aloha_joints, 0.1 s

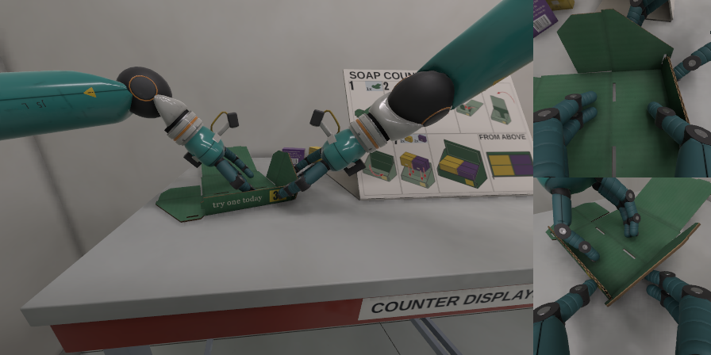R joints 123 51 -126 101 -143 -9 -33, 541 4 30, 23 73 -65, 97 -25 6, 62, tips 0 -42 145, 12 35 146, -12 40 146. L joints 62 57 -40 106 -104 57 -107, 550 94 22, 33 -59 -73, -91 -40 -9, 66, tips 0 42 145, 12 -41 146, -12 -41 146. Torso joints 431. Base. Head 7 19. Camera 194 11 159, 94 11 -32, 12 -99 0
[1.084, 0.995, -0.697, 1.854, -1.820, 0.988, -1.860, 0.52, 0.000, 0.042, 0.145, 0.012, -0.041, 0.146, -0.012, -0.041, 0.146, 2.147, 0.895, -2.198, 1.760, -2.492, -0.152, -0.578, 0.49, 0.000, -0.042, 0.145, 0.012, 0.035, 0.146, -0.012, 0.040, 0.146, 0.431, 0.000, 0.000, 0.000, 0.120, 0.328]

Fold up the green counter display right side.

[1.075, 0.975, -0.719, 1.832, -1.840, 0.984, -1.867, 0.54, 0.000, 0.045, 0.146, 0.012, -0.041, 0.146, -0.012, -0.039, 0.148, 2.153, 0.897, -2.202, 1.759, -2.495, -0.160, -0.579, 0.46, 0.000, -0.040, 0.145, 0.012, 0.028, 0.145, -0.012, 0.041, 0.146, 0.430, 0.000, 0.000, 0.000, 0.120, 0.328]
